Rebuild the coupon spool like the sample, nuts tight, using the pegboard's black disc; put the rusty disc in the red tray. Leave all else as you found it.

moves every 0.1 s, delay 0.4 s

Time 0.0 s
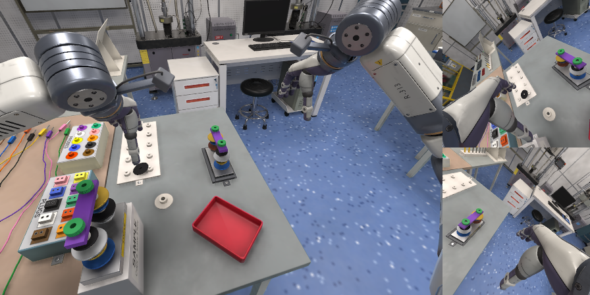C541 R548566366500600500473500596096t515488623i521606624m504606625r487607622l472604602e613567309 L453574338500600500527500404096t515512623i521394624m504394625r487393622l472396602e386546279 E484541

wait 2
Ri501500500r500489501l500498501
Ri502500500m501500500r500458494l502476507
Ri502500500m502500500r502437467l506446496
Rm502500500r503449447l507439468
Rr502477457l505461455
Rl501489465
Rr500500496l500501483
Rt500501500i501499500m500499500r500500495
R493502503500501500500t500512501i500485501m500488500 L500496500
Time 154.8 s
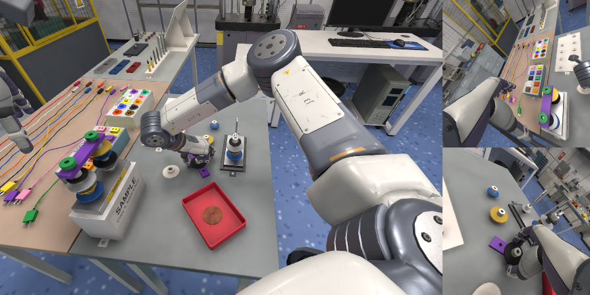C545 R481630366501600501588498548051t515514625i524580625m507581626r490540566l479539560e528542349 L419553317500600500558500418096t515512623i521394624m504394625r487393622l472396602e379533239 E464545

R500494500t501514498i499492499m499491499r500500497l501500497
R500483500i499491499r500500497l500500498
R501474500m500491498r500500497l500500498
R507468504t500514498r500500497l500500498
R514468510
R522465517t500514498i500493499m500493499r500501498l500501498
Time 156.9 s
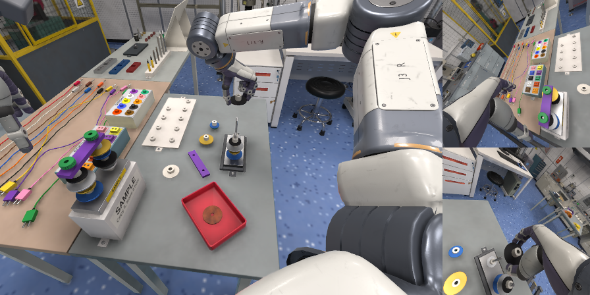C545 R514584389501600501588499548048t515516624i524578626m506579625r490543556l478542551e565522342 L419553317500600500558500418096t515512623i521394624m504394625r487393622l472396602e379532239 E464545

R499519500
R499528500t500513498i500494499m500493499
R500530500e496508504
R500529500
R500526500i499494499
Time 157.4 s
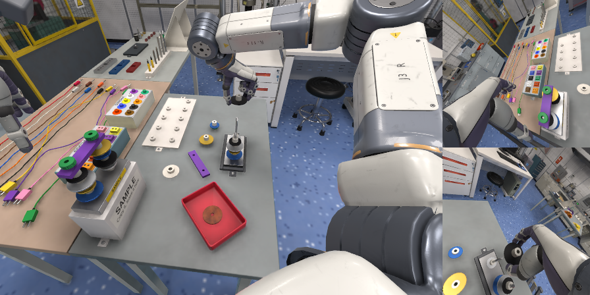C544 R514585390501600501588498548048t515516624i524578626m506579625r490543556l478542551e565523342 L419553317500600500558500418096t515512623i521394624m504394625r487393622l472396602e379532239 E464545

R500520500
R500513500
R500506500
hold
R500501499
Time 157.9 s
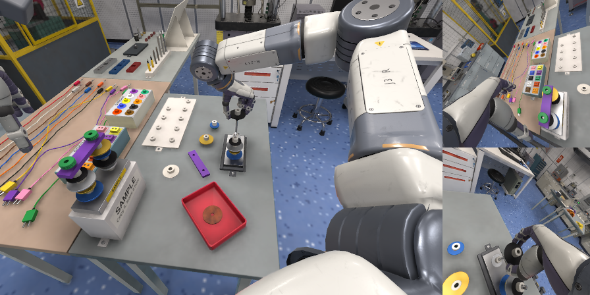C545 R514599390502600501588498548048t514516624i524578625m507579626r490543556l478542551e563527344 L419552317500600500558500418096t515512623i521394624m504394625r487393622l472396602e379532239 E464545

R500502500
R500502500
hold
Rt502514498
hold
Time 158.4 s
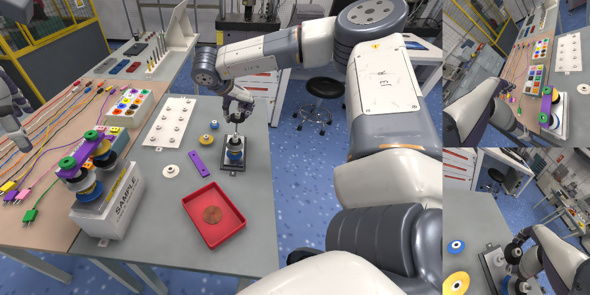C545 R514601389501600501588498548048t514516624i524578625m507579626r490543556l478542551e563528345 L419552317500600500558500418096t515512623i521394624m504394625r487393622l472396602e379532239 E464545

hold
R500501500
R500504500
R500512500
R500521500e498512504
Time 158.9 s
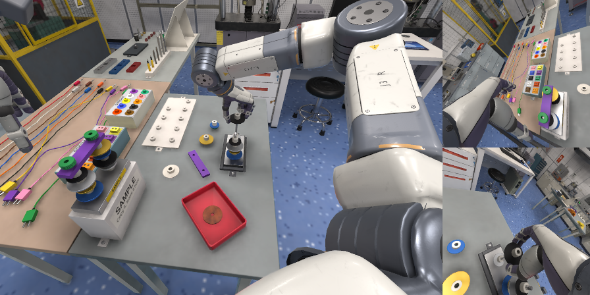C545 R514602389501600501588498548048t515516624i524578625m507579626r490543556l478542551e563529345 L419552317500600500558500418096t515512623i521394624m504394625r487393622l472396602e379532239 E464545

R500528500e499520506
R500532500
R500531500
R500526500
R500515500
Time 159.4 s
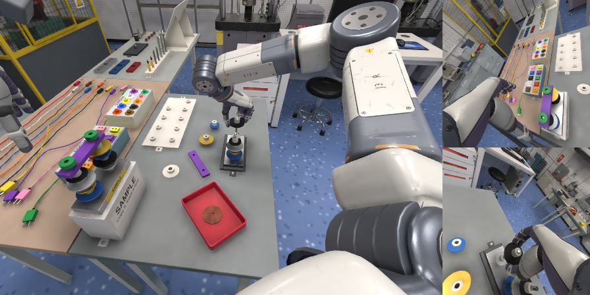C544 R514607390502600501588498548048t515516624i524578625m507579626r490543556l478542551e562531346 L419552317500600500558500418096t515512623i521394624m504394625r487393622l472396602e379532239 E464545

R500506500
hold
hold
Rt500507499i500497500m500496499
Rt499500500i500499500m500499500
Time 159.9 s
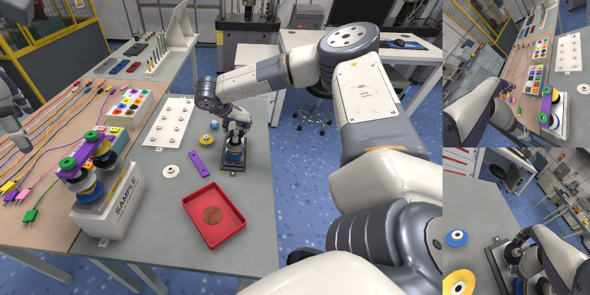C545 R514619390502600501588498548048t515516624i524578625m507579626r490543556l478542551e561538348 L419553317500600500558500418096t515512623i521394624m504394625r487393622l472396602e379532239 E464545

Rt500498500i500502500m500502500
Rt500496500i500504500m500504500
hold
Ri500502500m500502500
Rr500499502l500499501
Rm500499500r500498506l501498505
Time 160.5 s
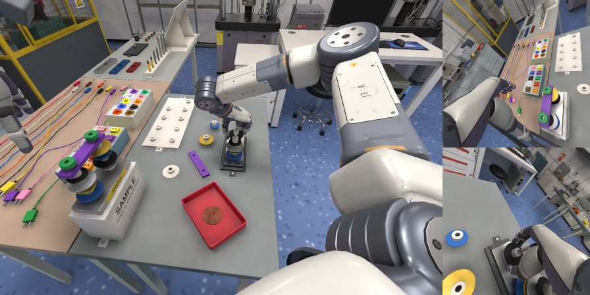C545 R514619390501600501588498548050t515514624i524579625m507580626r490543556l478542551e561538348 L419553317500600500558500418096t515512623i521394624m504394625r487393622l472396602e379532239 E464545

Rr500499504l500498504
Rr500499503
R500493500r500498504l501499503
R500481500l501499503
R500469500
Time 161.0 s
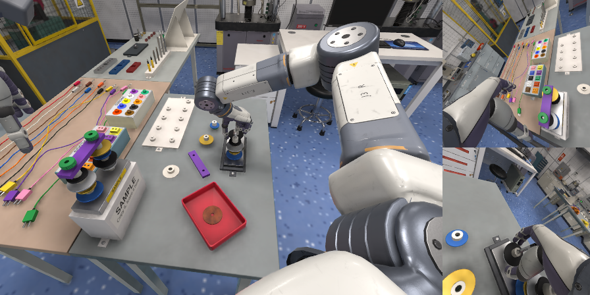C545 R514619390501600501588498548056t515511624i524582625m507583626r490541560l478540554e561538348 L419553317500600500558500418096t515512623i521394624m504394625r487393622l472396602e379532239 E464545

R500462500r500500502l500500502
R500461500r500501501
R500461500r500501501
R497471504r500501501
R492485510
